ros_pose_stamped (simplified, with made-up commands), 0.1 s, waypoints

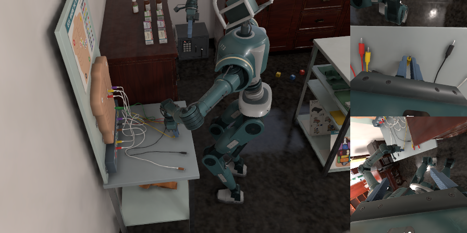R 324 -88 1177, -5 60 -80, 17 -79 -59, 110. L 319 291 775, -18 -3 -98, -13 99 -1, 11. Base. Camera -22 1460 2028, 21 -71 -68, -97 -24 -4
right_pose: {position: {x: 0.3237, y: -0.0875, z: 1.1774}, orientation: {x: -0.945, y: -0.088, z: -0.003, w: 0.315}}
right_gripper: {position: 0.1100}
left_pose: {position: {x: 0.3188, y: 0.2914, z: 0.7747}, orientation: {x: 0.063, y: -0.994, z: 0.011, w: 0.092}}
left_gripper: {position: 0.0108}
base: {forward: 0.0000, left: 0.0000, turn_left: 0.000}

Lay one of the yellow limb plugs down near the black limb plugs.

right_pose: {position: {x: 0.3235, y: -0.0874, z: 1.1776}, orientation: {x: -0.946, y: -0.090, z: -0.002, w: 0.310}}
left_pose: {position: {x: 0.3237, y: 0.2931, z: 0.7612}, orientation: {x: 0.082, y: -0.992, z: 0.009, w: 0.097}}
left_gripper: {position: 0.0000}
base: {forward: 0.0004, left: 0.0003, turn_left: 0.000}
